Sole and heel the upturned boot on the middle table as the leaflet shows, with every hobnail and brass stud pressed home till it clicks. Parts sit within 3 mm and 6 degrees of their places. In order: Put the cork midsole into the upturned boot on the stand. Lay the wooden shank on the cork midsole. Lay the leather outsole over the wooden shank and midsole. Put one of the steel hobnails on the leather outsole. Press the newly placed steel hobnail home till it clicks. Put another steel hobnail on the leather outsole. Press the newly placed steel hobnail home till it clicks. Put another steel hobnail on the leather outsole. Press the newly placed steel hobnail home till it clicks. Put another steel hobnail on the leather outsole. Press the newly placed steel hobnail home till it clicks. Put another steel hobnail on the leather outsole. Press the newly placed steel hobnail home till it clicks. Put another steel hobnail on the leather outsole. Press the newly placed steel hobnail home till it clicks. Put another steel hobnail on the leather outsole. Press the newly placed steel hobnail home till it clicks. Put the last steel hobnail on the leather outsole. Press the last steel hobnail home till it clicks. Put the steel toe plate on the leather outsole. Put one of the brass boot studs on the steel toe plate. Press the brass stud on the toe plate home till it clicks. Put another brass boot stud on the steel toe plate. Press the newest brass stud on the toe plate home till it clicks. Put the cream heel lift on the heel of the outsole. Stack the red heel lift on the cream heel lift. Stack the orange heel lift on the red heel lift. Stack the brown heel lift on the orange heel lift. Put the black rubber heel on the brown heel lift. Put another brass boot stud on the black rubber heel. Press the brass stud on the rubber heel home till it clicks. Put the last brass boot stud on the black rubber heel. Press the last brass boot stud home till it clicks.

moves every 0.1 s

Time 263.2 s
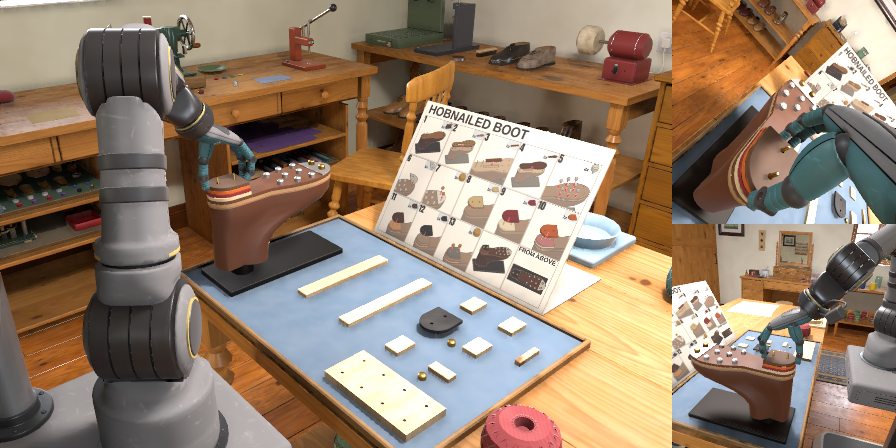C526 R453599506499600501578500563061t513501604i518575605m504576605e450533412

Rt500499500i500502500m500502500
Rt500498500i500502500m500503500
Rt500495500i500506500m500505500
hold
Rt500498500m500503500
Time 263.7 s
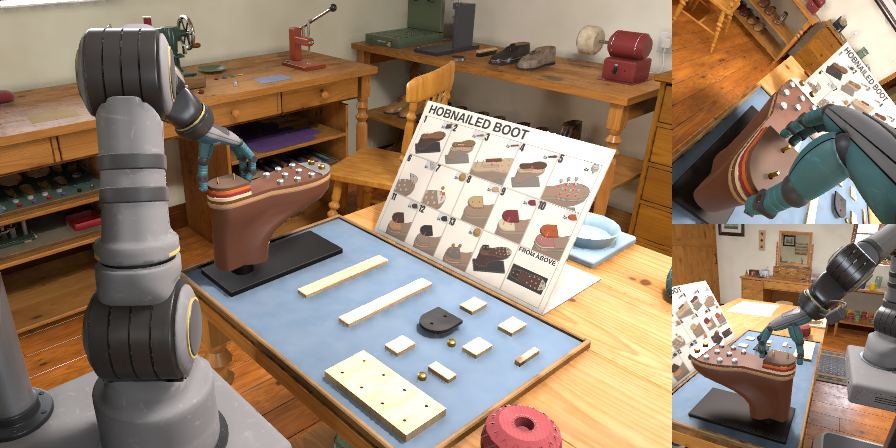C526 R453599506499600501578500563071t513497604i518581605m503581605e450533412

hold
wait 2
R502489500
R505479498i500499500
R519476492
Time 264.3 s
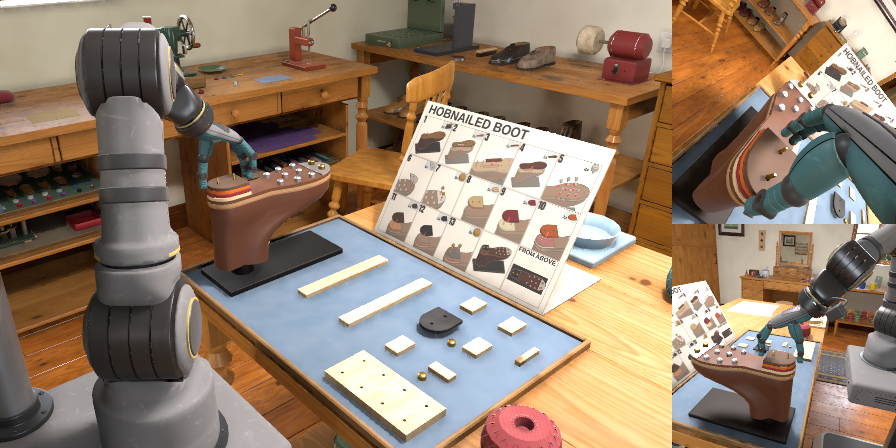C526 R453597506499600501578500563072t513497605i518582605m503582605e450533412

R535480484499500500500
R552487477
R562493473499500499500
R567497470499499499500
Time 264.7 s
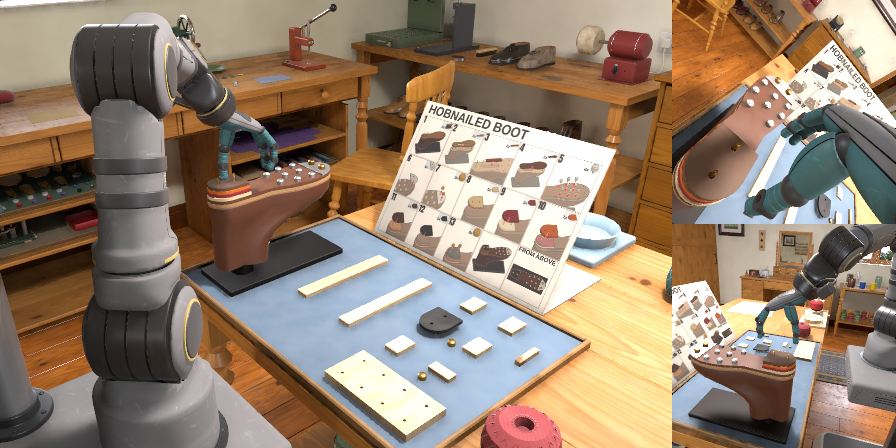C526 R466592501499600501578500563071t513497605i518581605m503582605e452531405

R568502469
R568509469
R567517470
R564526471
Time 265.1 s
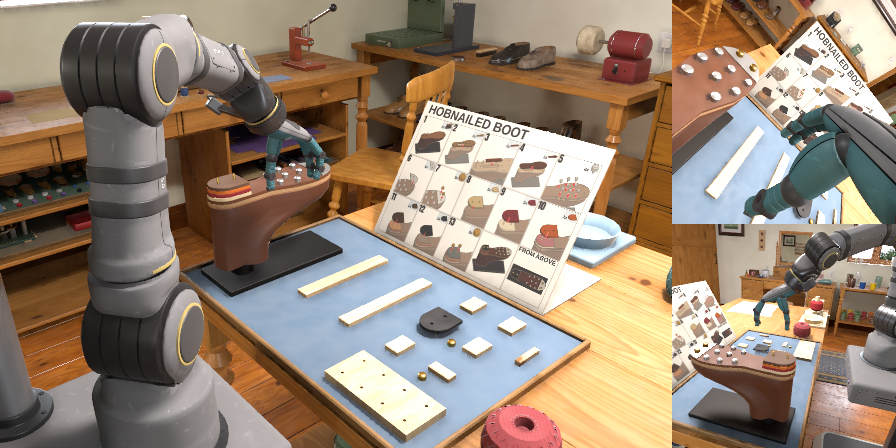C526 R486594492500600500577500564071t513497605i518581605m503582605e453530398

R561533472
R559538472
R558540473500500499500
R558541473
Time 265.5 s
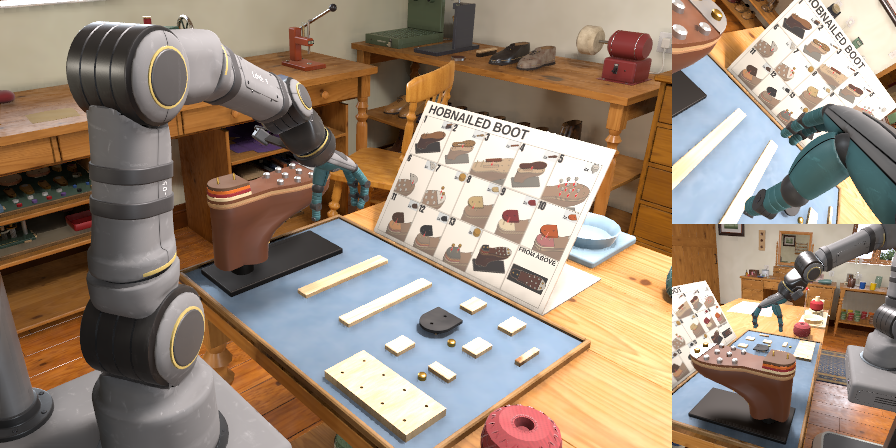C526 R504604484500600500577500564071t513497605i518581605m503582605e455530398

R557541474
R557541473
R558541473500500500500
R558541473
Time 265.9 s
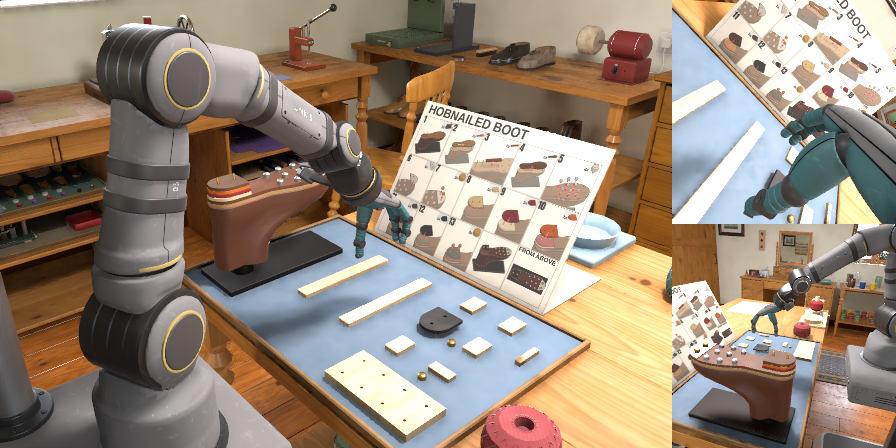C526 R521617476500600500577500564071t513497604i518581605m503582605e461531404

R558541473
R553542476
R546542478
R533539484500499499500
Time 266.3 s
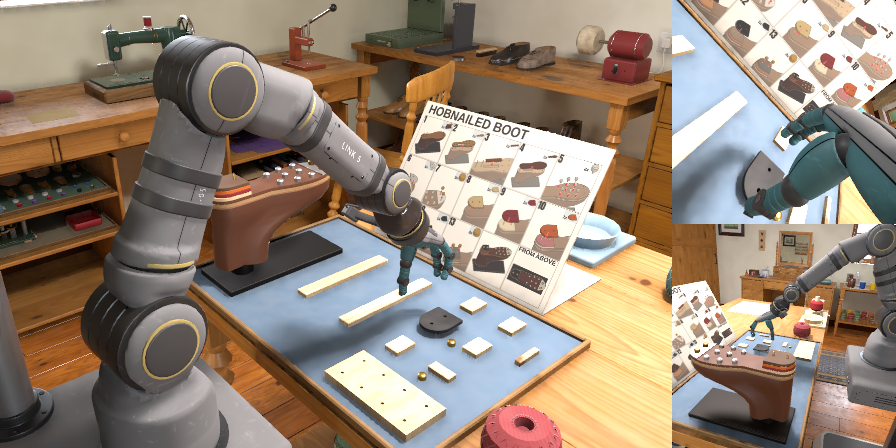C526 R537629469500600500577500564071t513497604i518581605m503582605e472535409

R521534490
R510523495
R504513498
hold
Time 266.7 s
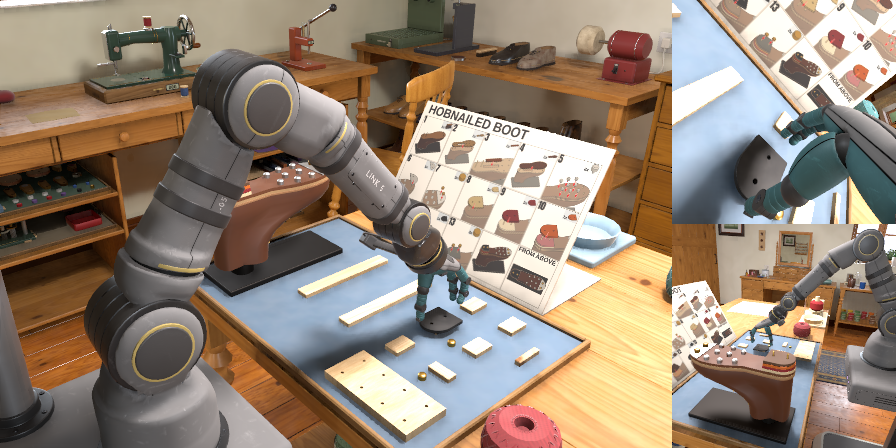C526 R543638467501600499576500565071t513497604i518581605m503582605e479539410

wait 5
R500500500
hold
R499500500
hold
hold
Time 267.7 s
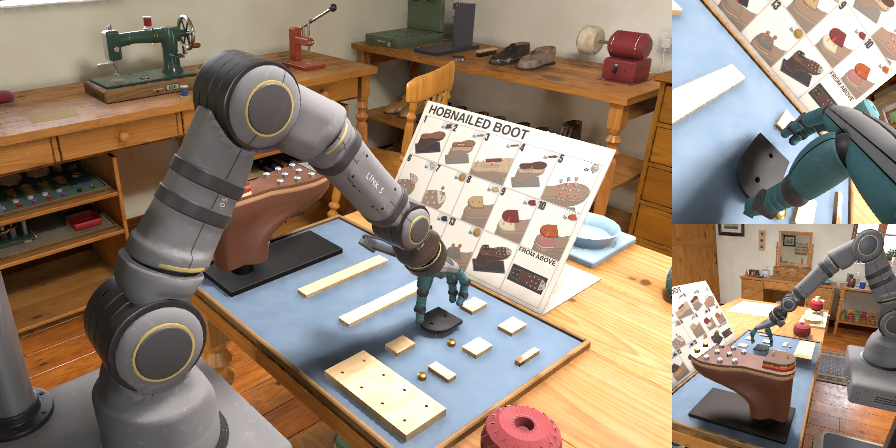C526 R542639467501600499576500564071t513497604i518581605m503582605e479539411

hold
R501506500
R501511500
R501516500
R501515500
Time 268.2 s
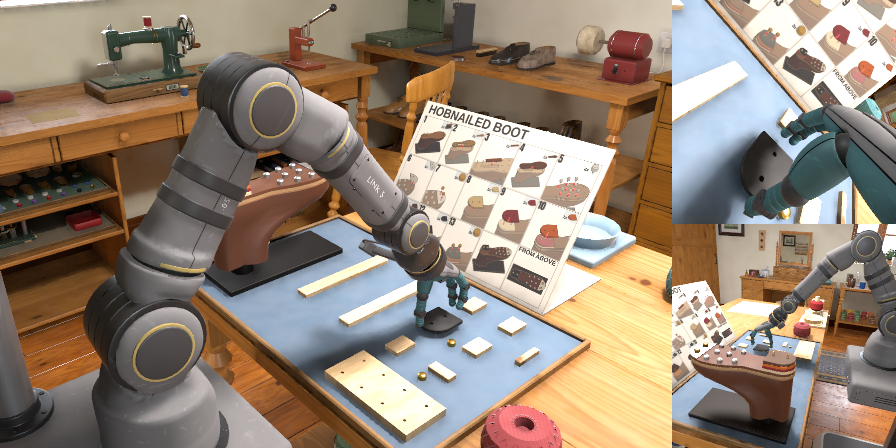C526 R542641467501600499576500564071t513497604i518581605m503582605e481540412

R500511500
hold
hold
R500501499t500503500i500497500m500497500
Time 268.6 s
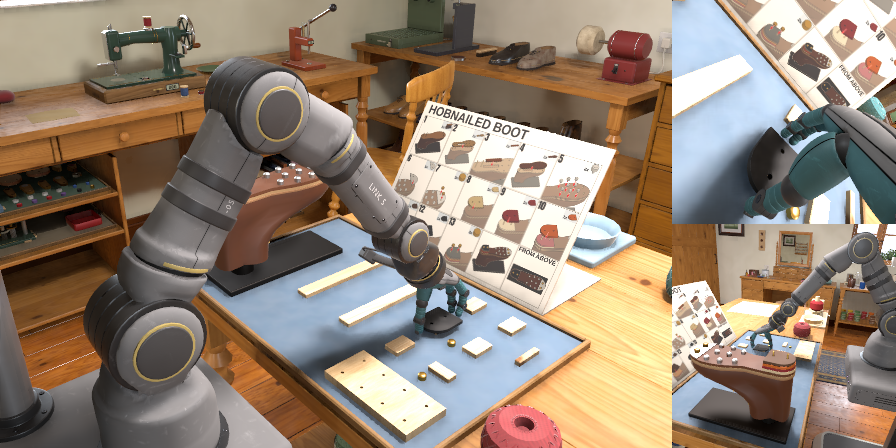C526 R542644467501600499576500565071t513497604i518581605m503582605e482541413

Rt500505500i500495500m500495500
Ri500495500m500495500
Rt499505500i500495500m500495500
Rt499505500i500495500m500495500
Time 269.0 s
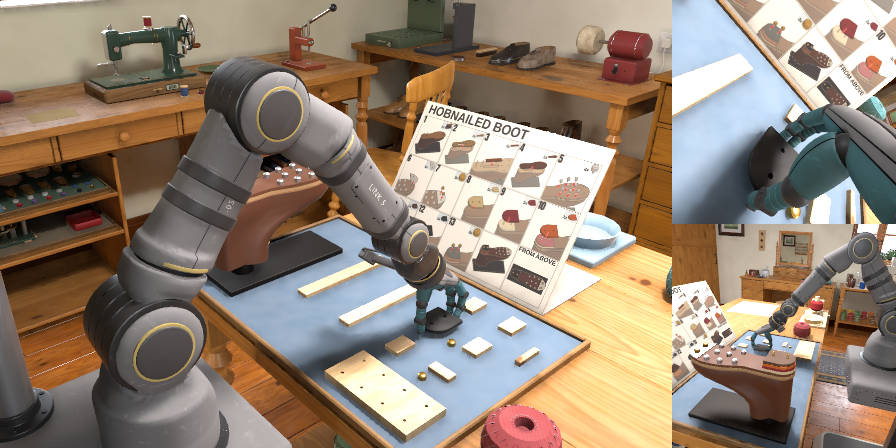C526 R542644467501600499576500565061t513502605i518576605m503576605e482541413

Rt500502500i500499500m500495500
Ri500499500m500499500
Rt501508500i500496500m500499500
Rt500515500i500491500m500497500
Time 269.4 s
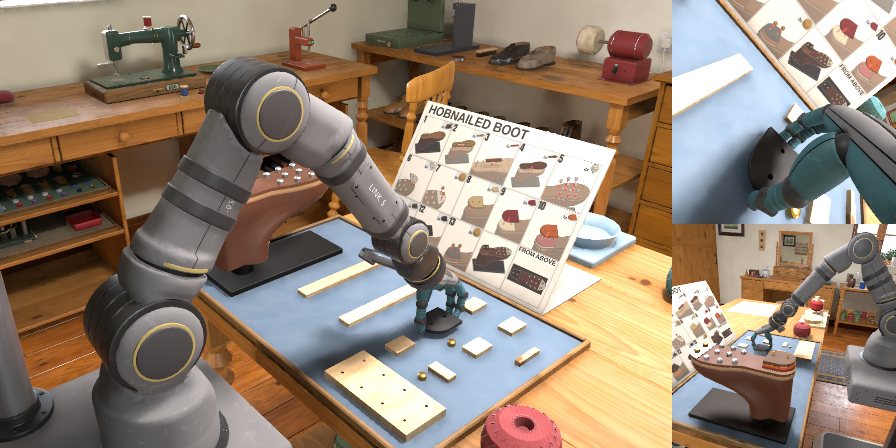C526 R542644467501600499576500565059t513503604i518575605m503575605e482541413

Rt500518500i500489500m500495500
Rm500494499
Rt501517499i499488500m500493499
hold
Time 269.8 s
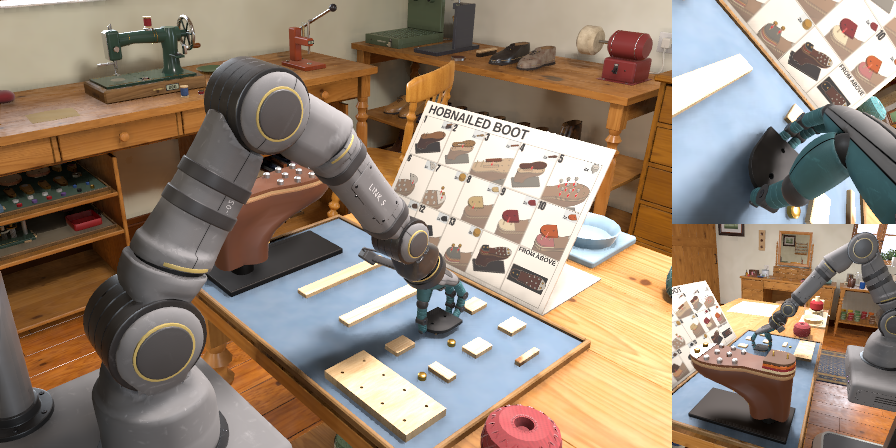C526 R542644467501600499576500565056t513505605i518573605m503574605e482541413

hold
R500495500
R500490500
R498478501
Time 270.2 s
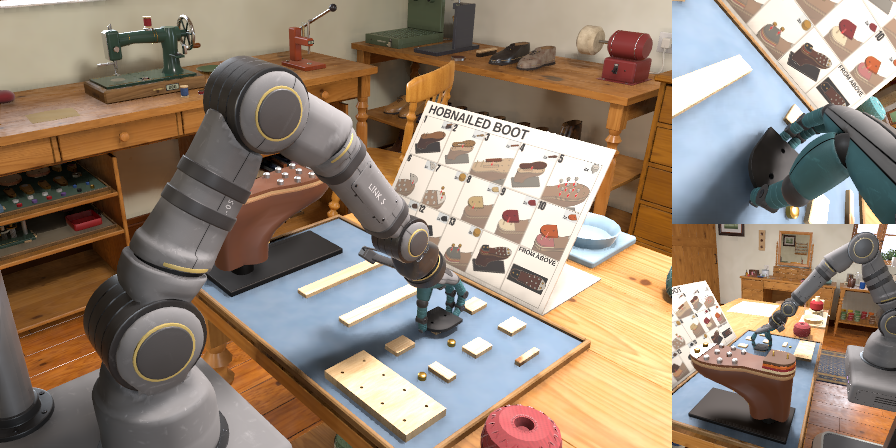C526 R542643467501600499576500565056t513505605i517573606m503574605e481541412

R494468503
R481460509
R466457515
R453456521
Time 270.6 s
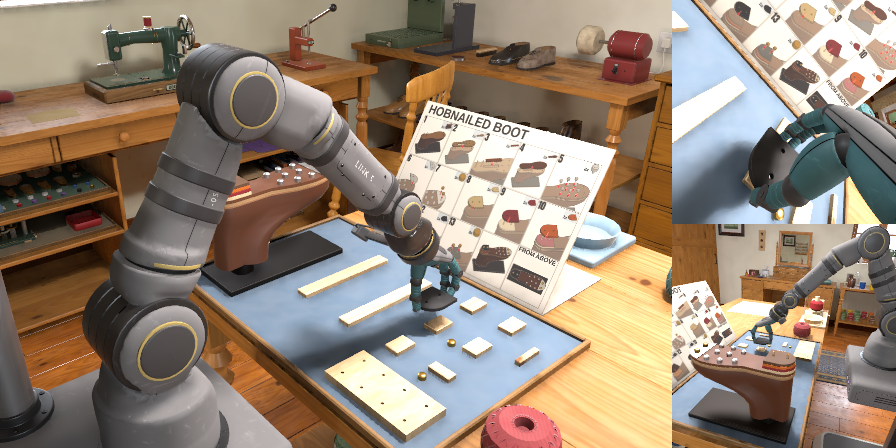C526 R538633469501600500576500565056t513505605i517573606m503574605e474536410

R445455524
R443455526
R442454527
R442455527
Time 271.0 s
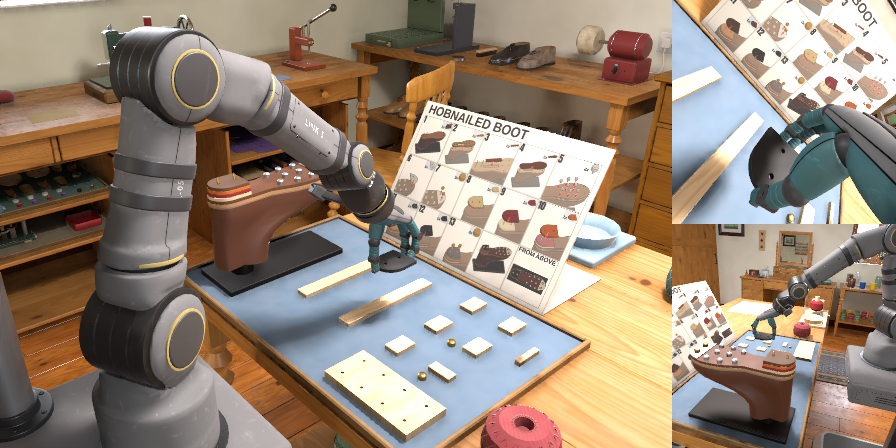C526 R521619476501600500576500565056t513505605i517573606m503574605e460532406

R441455527
R441455526
R441455526
R441455526
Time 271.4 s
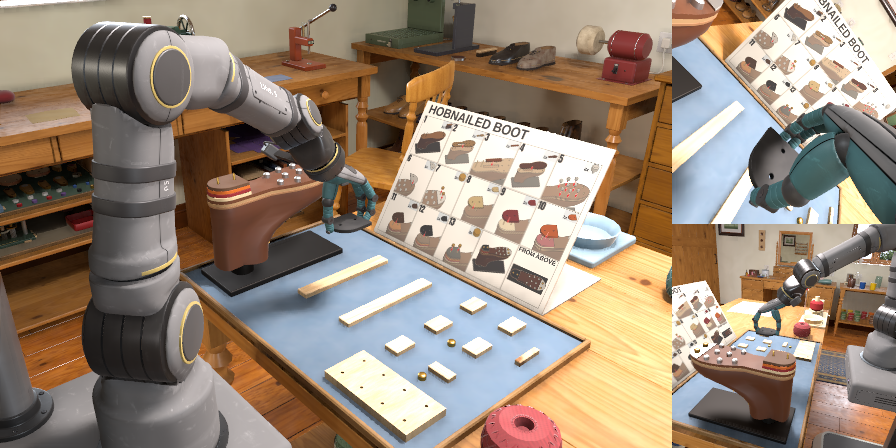C526 R503606484501600500576500565056t513505605i517573606m503574605e455530399

R441456527
R439460528
R436466529
R433477530
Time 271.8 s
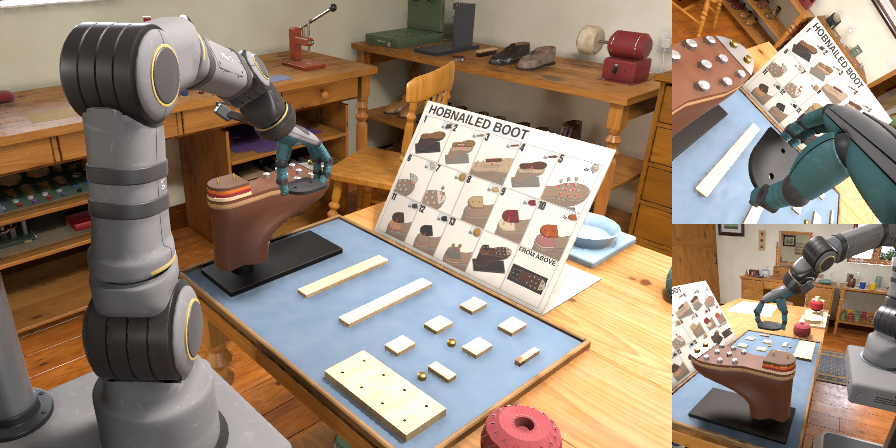C526 R485593492501600499576500564056t513505605i517573606m503574605e453530398

R431487531
R430495531
R432501530
R444505525
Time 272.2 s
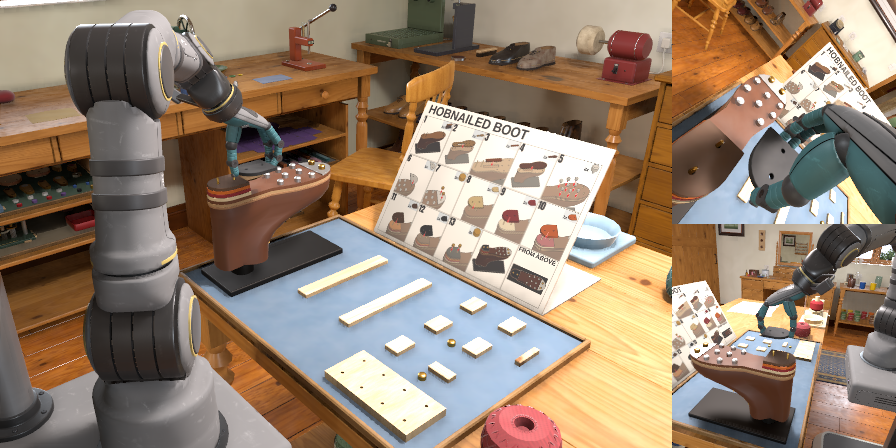C526 R464590502501600499576500564056t513505605i517573606m503574605e450531406

R459509518
R477508510
hold
R497502501
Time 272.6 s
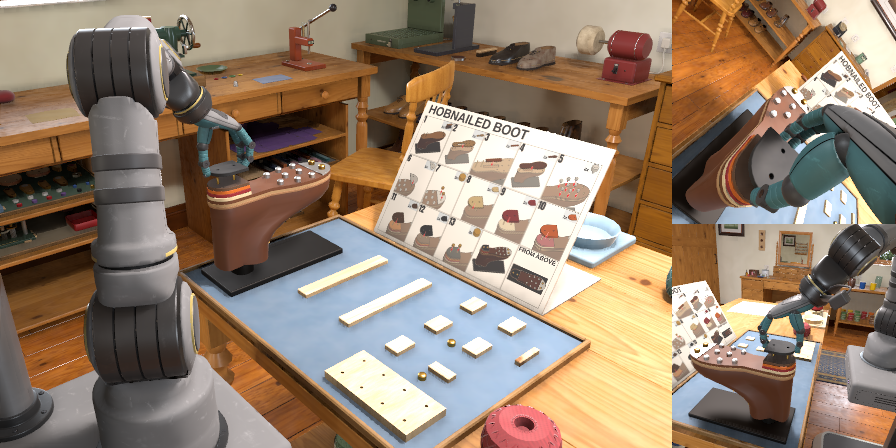C526 R453593506501600499577500564056t513505605i517573606m503574605e448533411

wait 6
R502499499
hold
hold
R502500500501501501500
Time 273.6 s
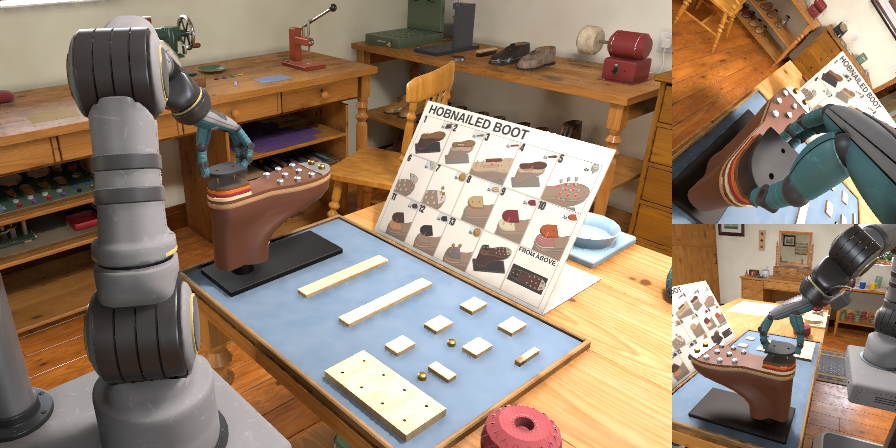C526 R453593506501600499576500565056t513505605i517573606m503574605e448533411

R502501500501502501500
R502503500502502502500
R502504499502502501500
R501506499
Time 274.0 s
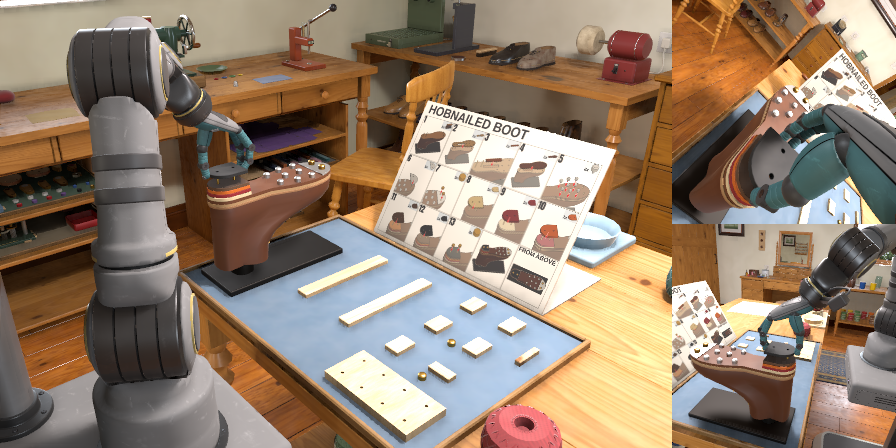C526 R453594506499600501578500563056t513505605i517573606m503574605e448533411

R501508499
R501510500
R501510500t500513500i500491500m500495500
Rt500504500i500497500m500498500
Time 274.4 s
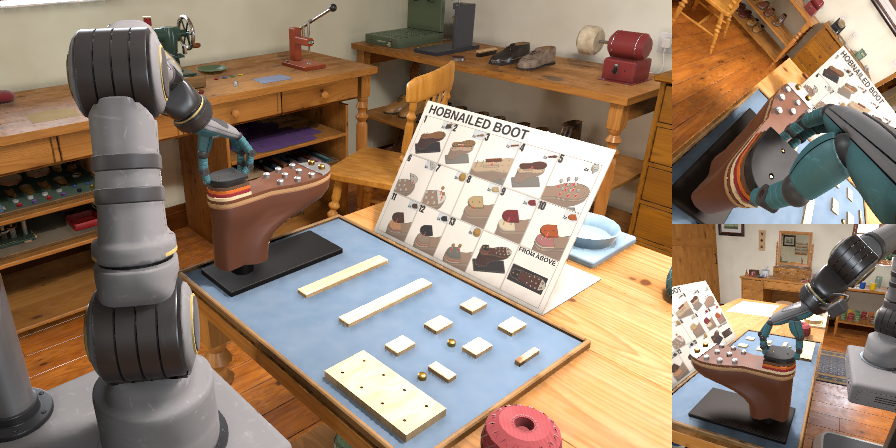C526 R453596506499600502578499563056t513505605i517573606m503574605e448533411

Rt500499500i500501500m500501500
R501501499t500499500i500502500m500502500
Rt500499500i500502500m500502500
Rt500499500i500502500m500502500
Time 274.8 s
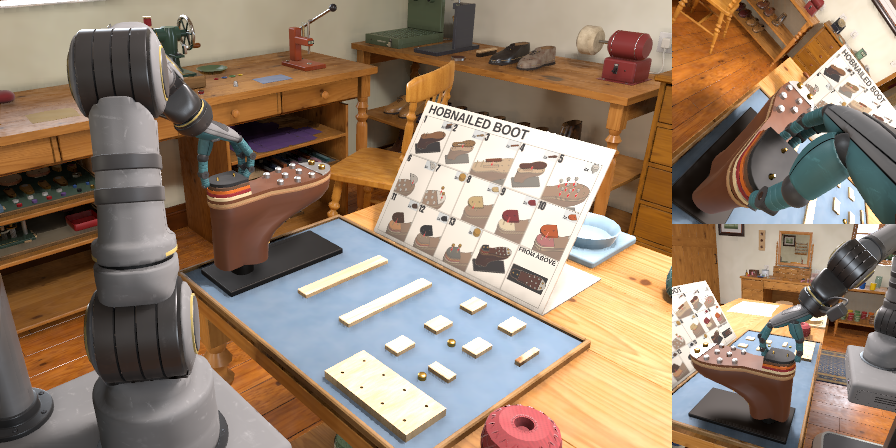C526 R453597506500600502578499563061t512502605i518576605m503576605e448533412

Rt500495500i500505500m500505500
hold
hold
hold
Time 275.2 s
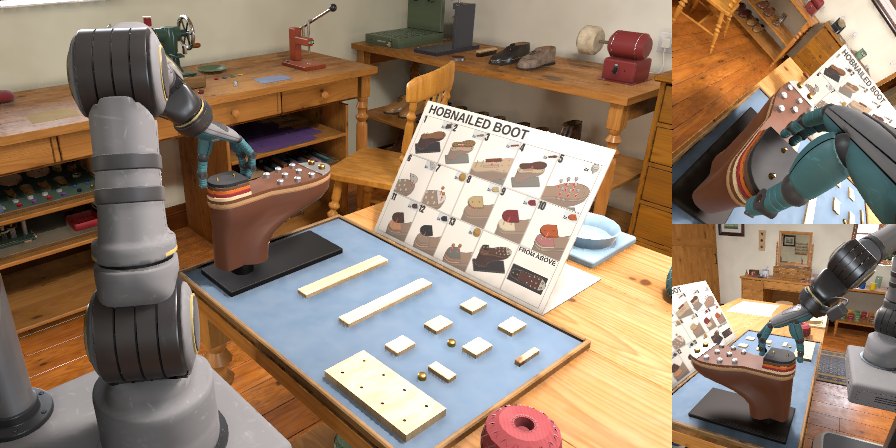C526 R453597506500600502578499563071t512497605i518581606m503581605e448533411

Ri500501500
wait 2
R501492500
R501484500
R501478500
R501478500
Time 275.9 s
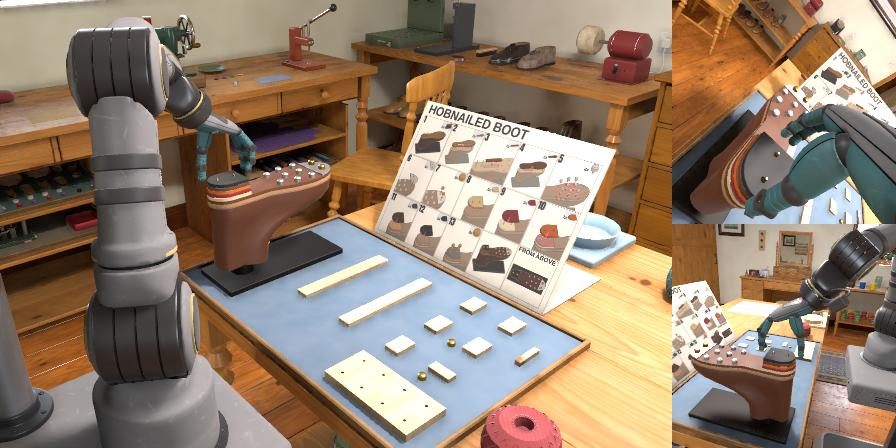C526 R453593506500600502578499563071t512497605i518581606m503581605e448533411

R501484500
hold
hold
hold
